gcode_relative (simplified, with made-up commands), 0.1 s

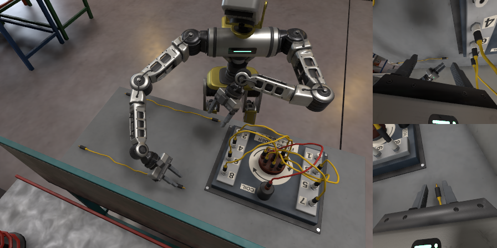R 578 -264 70, 26 70 -67, 94 -35 0, 36. L 336 -101 199, 34 -46 -82, 81 59 1, 84. Base. Camera 985 -141 1033, -59 -9 -80, -7 100 -5

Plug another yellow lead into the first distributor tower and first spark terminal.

T1 G91 G1 X0.2 Y0.0 Z-6.1 A0.0 B0.0 C0.5 S29.9
